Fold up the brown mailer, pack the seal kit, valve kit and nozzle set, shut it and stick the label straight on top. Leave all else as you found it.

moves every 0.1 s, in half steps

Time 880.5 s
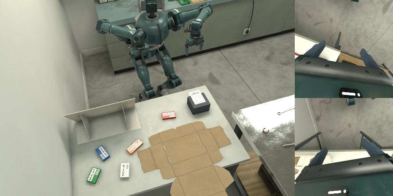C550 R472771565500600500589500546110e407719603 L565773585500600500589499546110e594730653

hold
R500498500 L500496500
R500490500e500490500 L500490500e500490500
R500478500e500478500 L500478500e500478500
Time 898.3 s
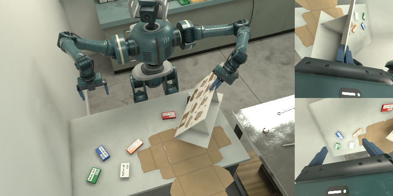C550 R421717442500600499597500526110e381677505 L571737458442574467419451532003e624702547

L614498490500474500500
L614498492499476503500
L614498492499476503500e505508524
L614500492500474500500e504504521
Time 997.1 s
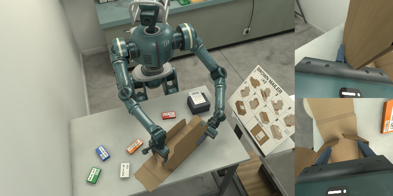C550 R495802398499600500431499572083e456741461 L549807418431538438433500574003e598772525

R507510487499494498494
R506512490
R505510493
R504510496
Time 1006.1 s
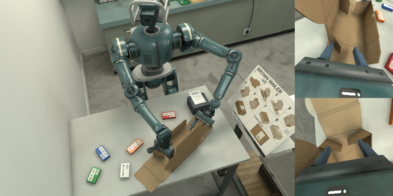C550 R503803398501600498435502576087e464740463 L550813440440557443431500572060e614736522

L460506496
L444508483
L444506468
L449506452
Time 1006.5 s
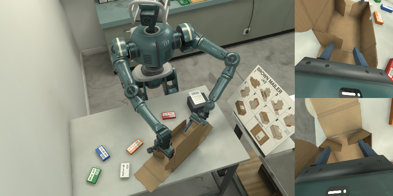C550 R503803398501600498435502576087e464740463 L540814437440557444431500572060e610738516

L459506445
L468504442
L483500448501500502490
L507492487
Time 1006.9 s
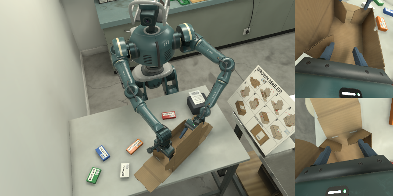C550 R503803398501600498435502576087e464740463 L533814426440557444431499573054e601739507

L531482529500500500492
L543466554
L540452562500500500486
L533446557
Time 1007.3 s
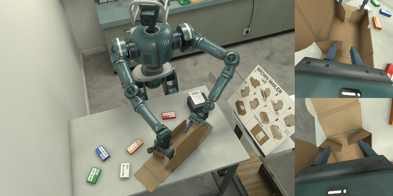C550 R503803398501600498435502576087e464740463 L540807436440557443431499572037e610732515

L524448548502502499481
L513458543
L497472544500500500485
L478488554502500499500
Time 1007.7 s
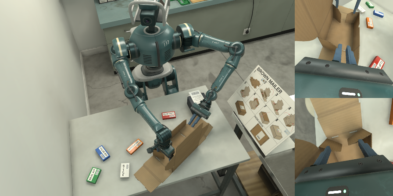C550 R503803398501600498435502576087e464740463 L543798446440557444431500573010e616723523

L458498564504500498490
L447504560504500496500e500498500
L450504548
L468504525504502498500
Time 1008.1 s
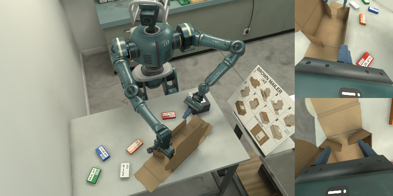C550 R503803398501600498435502576087e464740463 L534797459442560445431500572000e617722524

hold
hold
hold
L492516515503500496500
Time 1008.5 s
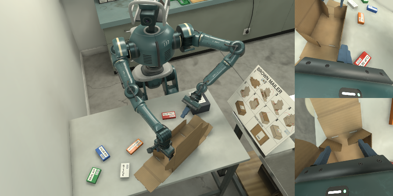C550 R503803398501600498435502576087e464740463 L532797460442560446432499573000e616722523

L483532529506500495500
L486556521508500494500
L497570499507500492500
L518560473506500495500
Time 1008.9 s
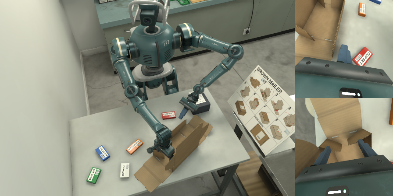C550 R503803398501600498435502576087e464740463 L530806464444565448431499573000e614727520

L536540451
L544524435498500501500
L536516430494500505500
L518510424489498510500
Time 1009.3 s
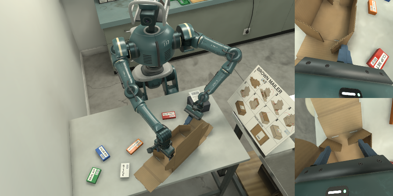C550 R503803398501600498435502576087e464740463 L537814452444564448432499573000e612731518

L494506427488498513500
L462502438491500509500
L440500452496500504500
L433500464
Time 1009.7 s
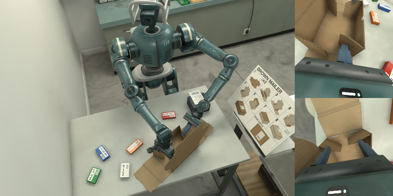C550 R503803398501600498435502576087e464740463 L533814440440558445432499573000e607739513

L444500477
R496524502 L490492503
L540480527500498500510
L568468546500494500506
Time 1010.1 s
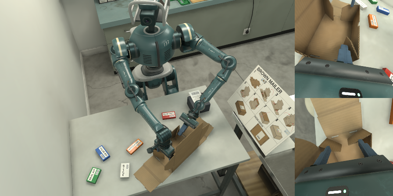C550 R503803398501600498435502576087e465740463 L528812439441557444431499572003e606738512

L564462555501488502507
L547464553499476503500
L531470547499466503512e539516568
L519476542499462503500e527528558
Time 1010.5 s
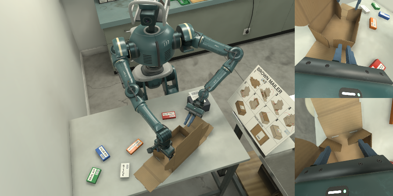C550 R503803398501600498435502576087e465740463 L538805450448556436422499563014e617735527

L514482538499462503507
L512484532497462504500
L508488529498460505507
L505494527500460504500
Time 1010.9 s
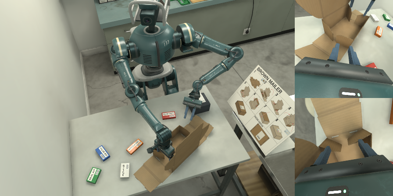C550 R503803398501600498435502576087e465739463 L541800459469554422406497535031e620742534

L499500525499462503506
L499506525499462503500
L497512526499462503507
L497514524497460504500
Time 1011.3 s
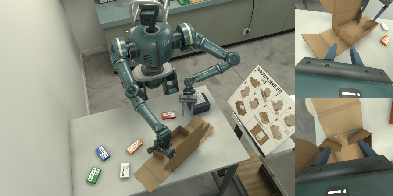C550 R503803398501600498435502576087e465739463 L541800465491553416400495507044e615751532

L497516524497460504506
L498518523499462503500
L500520522499462503506e453552474
L501522520499460503500
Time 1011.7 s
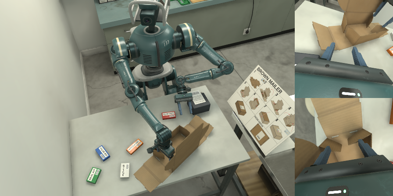C550 R503803398501600498435502576087e465740463 L540803471514552415403492479057e606763527

L500522518499460503504
L503522514499462503500
L505522509499462503505
L506524504499462503500
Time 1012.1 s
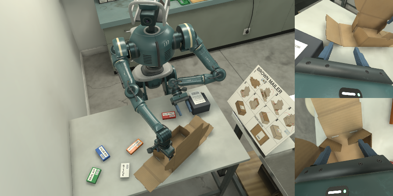C550 R503803398501600498435502576087e464740463 L541808474536551422413489452066e595774524

L505524502499462503503
L505526497499462503500e446558530
L507528492499462503503e437576561
L511530490499462503500e432570561
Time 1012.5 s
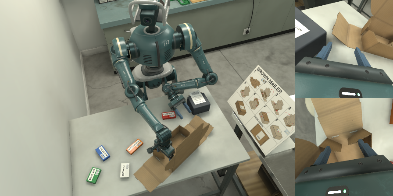C550 R503803398501600498435502576087e465740463 L542813474556551435430487430072e584786530

L512530485499464503500e434552542
L512530478499470503500e443534524
L509526478499476503500e454522514
L506514486e472512507
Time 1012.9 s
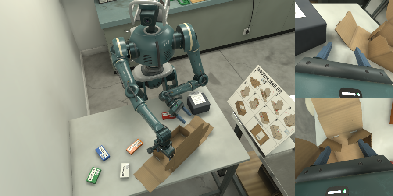C550 R503803398501600498435502576087e465740463 L544819470568552449449485416072e571794536

L502506495500496500500
hold
hold
L515500481500504500503e507500505
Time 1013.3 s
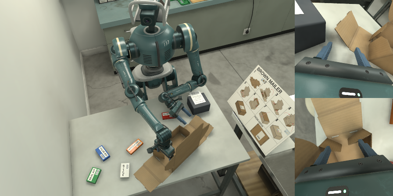C550 R503803398501600498435502576087e465740463 L544819470570552451450485414071e570795536

L532500466e512500510
L544500453500504500497e507502514
L543500452500506500488e508500507
L527500464503516496500e523496506
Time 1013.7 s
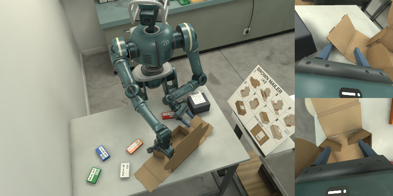C550 R503803399501600499435502576087e466739463 L551818462568552448448485416063e571795539

L509496478504528494486
L496492488506532490500
R497526499500500500509 L487484491510530488481
L484478490512522487500
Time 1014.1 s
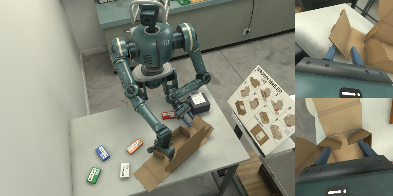C550 R503803398501600497435503576090e464740463 L551816459559550437431493428041e578793539

R495524503503500501512 L487478487511512490481
L492484488508506494500
L493490490504502498488
R492526502503502501500 L496494493
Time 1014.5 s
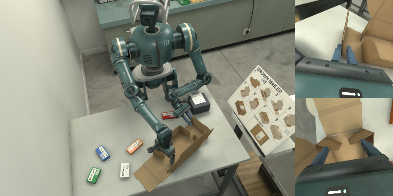C550 R503803398501600498435502576101e464740463 L549812458558551436426500432015e578792536

L499498494500500500500
hold
L500502496500500500485
hold
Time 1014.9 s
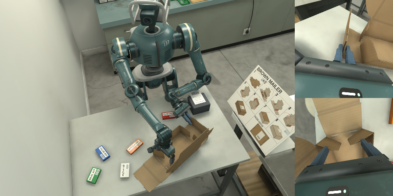C550 R503803399500600498435502576101e465739463 L549812458558551436426500432006e577792536

L498502496
hold
hold
hold
L497500495
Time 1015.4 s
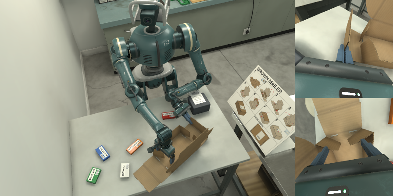C550 R503803399500600498435501576102e465739463 L549811458558551436426500433002e578792536

L496484493
L494466492
L489454488
L485450483
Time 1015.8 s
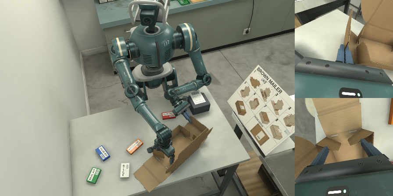C550 R503803399500600498435501576101e464739463 L547805456557551435425499433002e577791533

L479452477
R496528502502502499493 L474454471
L469462466
R496528502502502499489 L466470463
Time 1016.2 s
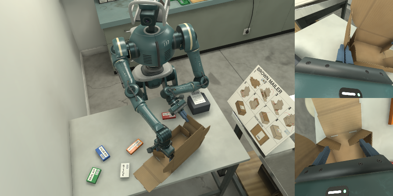C550 R503803398500600498435501576094e465739463 L542795451558551436426500433002e571789525

R496528502 L466480463
R499526503 L469488464
L481496476
hold
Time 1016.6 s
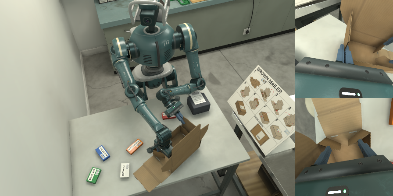C550 R503803398500600498435502576085e465740463 L535792445558551436426500433002e564786519

hold
hold
L501510497
L501518497
L503520496
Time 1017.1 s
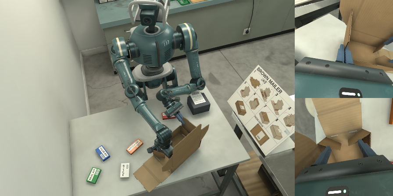C550 R503803399501600498435502576085e465740463 L535794445558551436426500433002e564787520

R494526501 L504516496500498500528
L516504501500502500500
L526494512500504500522
L518496531496502502500e523514529
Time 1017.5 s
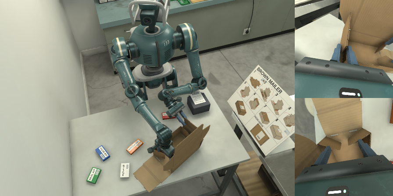C550 R503803399501600498435502576085e465740463 L537794446557550435425500434020e568787522

L505506549495498503503e500530549
L498512557492494506500e481542568
L500514558489490510500e473542576
L508518552484484513500e476536577
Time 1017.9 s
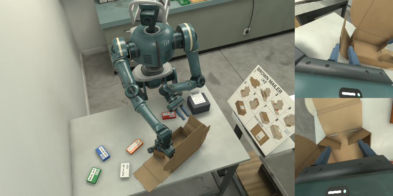C550 R503803399501600498435502576085e465740463 L539795458556549434427492432028e566795535

L517524543482480513496e480530575
L522528536483478515500e480524571
L524528530483478515500e479518564
L522524522485480514500e476514559
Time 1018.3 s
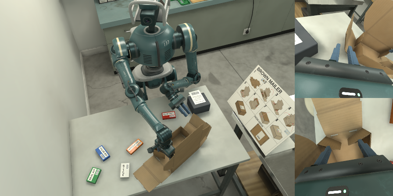C550 R503803399501600499435502576085e465740463 L543800466560548436438477425024e561800550

L517520516488484511500e475510548
L511512508494490505500e483506529
hold
L501502497500500500500
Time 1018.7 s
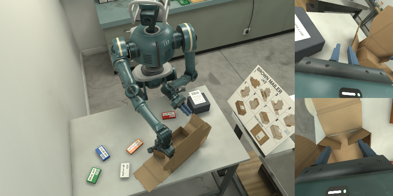C550 R503803399501600499435502576085e465740463 L546803470563547439448467421024e558801557

hold
L501504497501500502496
L509512500494492505500e511500499
R489526501 L519522502486484512500e514500506
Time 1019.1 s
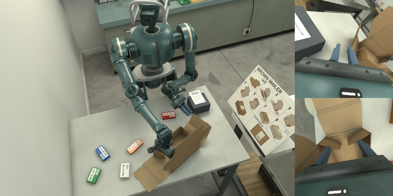C550 R503803399501600499435502576085e465740463 L547804470564547439450465421024e559801557

L527530500480480514500
L530534498479476517500
L529534495476476519500
L526530485474478520503
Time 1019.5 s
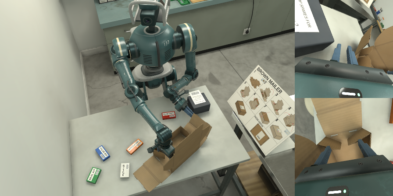C550 R503803399501600499435502576085e464740463 L553810470568546442469447421020e560802560

L522528469474482520500
L519526453474484520507
L513518451472486521500
L508506458471486522511
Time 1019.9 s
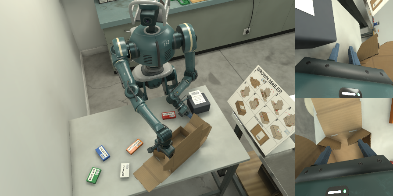C550 R503803399501600499435501576085e464740463 L557815462568544442488429431029e558802557

L499498467471488523500
L493492472471488523515
L488490477471488523500
L487490478473488522518
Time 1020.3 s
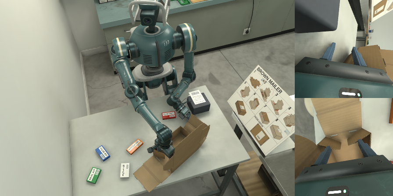C550 R503803399500600499435501576085e464740463 L556813456566543439507415448053e554802555

L484488477473490522500
L480486474473492522520e497498481
R493526499 L476478470479496515500e509494469
L469472464485502505511e503494465
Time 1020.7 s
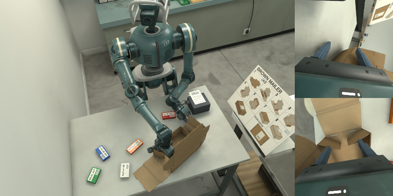C550 R503803399500600499436501576085e465740463 L552810451564541435523409465081e553801551

L461464462493508499500
L455462460499510494497
L457468459506512490500
L460478460512512487503
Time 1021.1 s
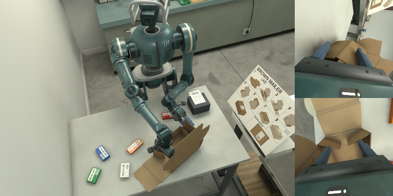C550 R503803399500600499436501576085e465740463 L543802443561538430518408466083e549799543

L469490469519514484500
L475498477525516478500
L480502483526516476500
L485504483529514477500
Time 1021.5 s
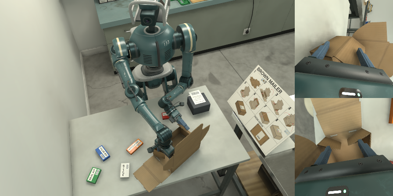C550 R503803399500600499435501576085e465740463 L538800438559540430503412453087e547797536

L487508484529516478500
L489510483529516483495
L492514484531518486500
L494514483532518488494
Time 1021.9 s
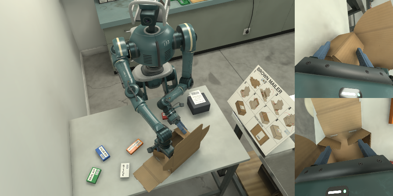C550 R503803399500600499436501577085e465740463 L536802436557547433481428434082e547795531

L498514483532518488500
L501514484532518488495
L504516485533520490500
L504516485532520493494
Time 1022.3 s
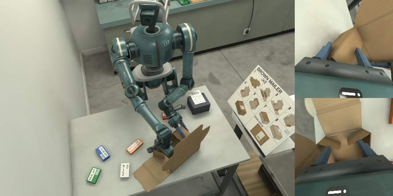C550 R503803399500600499436501577085e465740463 L536804433553557437465447423074e548793527

L507518487533520495500
L506518486533520495490
L507518487533522495494
L504516485531524495493
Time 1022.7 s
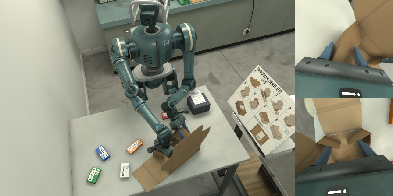C550 R503803399500600499436501577085e465740463 L537807431547569444450468419063e550790522

L509518487531524495493
L512518489530524496487
L513518491530524496500
L516518492530526496482
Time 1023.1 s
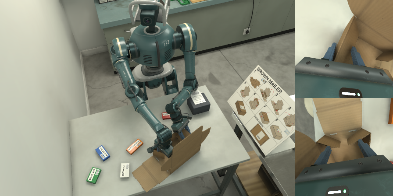C550 R503803399500600499436501577085e465740463 L539811429540579452435487425047e553787518

L519520493529524499500
L520522495524520503490
L520520499520514504487
L522520504515506504484
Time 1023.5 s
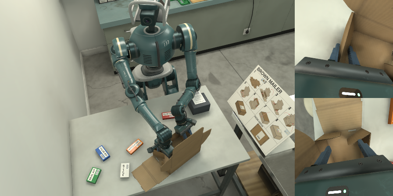C550 R503804399500600499435500576085e465740463 L542814428531587461424498435024e556785515

L522516504
L520512504
L517510503504496498485
hold
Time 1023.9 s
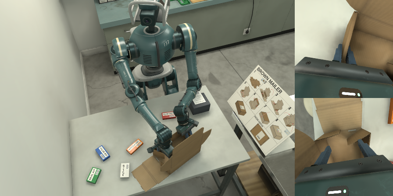C550 R503804399500600499435500576085e465740463 L543815429528588463422498437011e558785515

hold
hold
L512508501503492496500
L512508501504492498500
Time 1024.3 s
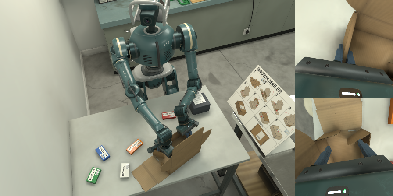C550 R503804399500600499435500576085e465740463 L543815429528589463421499438009e558785515

L513508503507492501500
L511508504508492503500
L511508504512490505500
L509508504516490510500
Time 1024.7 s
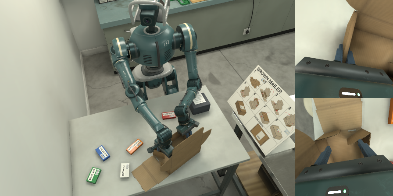C550 R503804399500600499435500576085e465740463 L543815429526590465421499438009e558784515

L509508504517492512500
L507508505517492512500
L507508505516492510500
L507508505517492512500
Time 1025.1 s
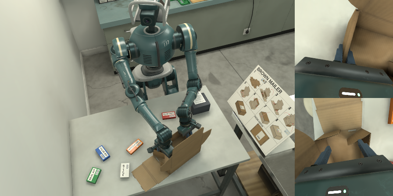C550 R503804399500600499435500576085e465740463 L543815429521594472421499438009e557783513

L507508505517492512500
L507508505517492512500
L507508505513492509500
L509508504510492506500
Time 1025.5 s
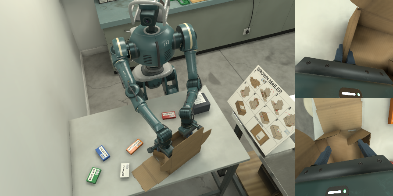C550 R503804399500600499435500576085e465740463 L542815430515597479421499438009e557781510

hold
hold
L507506501505492502521
L504504498
